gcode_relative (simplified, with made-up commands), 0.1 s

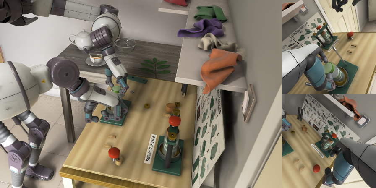R 687 -276 231, 2 1 -100, 93 37 2, 29, tips 24 24 134, 25 92 135, 8 54 93. L 624 34 146, 2 0 -100, -88 47 -2, 25, tips 24 -27 134, 25 -89 135, 9 -55 83. Base. Camera 936 -907 841, -16 80 -58, 97 24 6

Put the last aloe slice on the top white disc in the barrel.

T2 G91 G1 X0.0 Y0.0 Z0.0 A0.0 B0.0 C0.0 S26.5
T2 M100 (thumb) -0.1 1.1 0.2
